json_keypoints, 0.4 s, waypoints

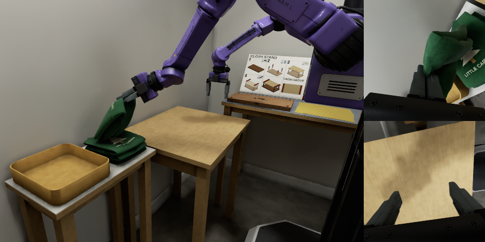R 550 -230 871, 0 0 -100, -100 0 0, 94. L 691 349 942, 77 40 -49, -49 -12 -86, 7. Base. Camera 127 920 1149, 46 -82 -34, -87 -50 4
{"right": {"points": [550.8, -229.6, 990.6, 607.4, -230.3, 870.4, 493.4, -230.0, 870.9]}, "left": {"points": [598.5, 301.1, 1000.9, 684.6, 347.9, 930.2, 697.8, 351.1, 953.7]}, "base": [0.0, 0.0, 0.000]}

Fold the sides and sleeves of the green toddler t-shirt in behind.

{"right": {"points": [550.7, -229.9, 990.6, 607.3, -230.6, 870.4, 493.3, -230.3, 870.8]}, "left": {"points": [610.0, 276.8, 1038.5, 676.3, 342.5, 961.5, 691.2, 351.2, 988.2]}}
